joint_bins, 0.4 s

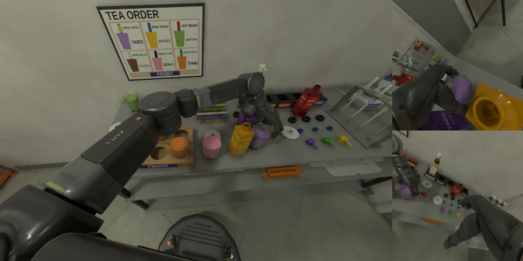R joints 22 107 15 107 104 -80 21, 383 -432 365, 0 0 -100, 100 0 0, 96, tips 15 -12 123, 21 106 124, 4 106 125, -13 107 122, -28 104 102. L joints 89 -9 -84 48 108 -65 -50, 505 -191 102, 0 0 -100, 17 98 0, 85, tips 15 3 124, 24 -96 125, 6 -97 125, -10 -40 66, -22 -39 60. Torso joints 247. Base. Head 10 45. Camera 112 11 531, 63 13 -76, 17 -98 -2

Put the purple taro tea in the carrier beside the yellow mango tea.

128 128 128 128 128 128 128 255 128 128 128 128 128 128 128 128 128 128 128 128 128 128 128 128 128 128 128 128 128 128 184 128 121 128 128 134 128 128 134 128 128 128 128 128 128 128 128 128 128 128 128 128
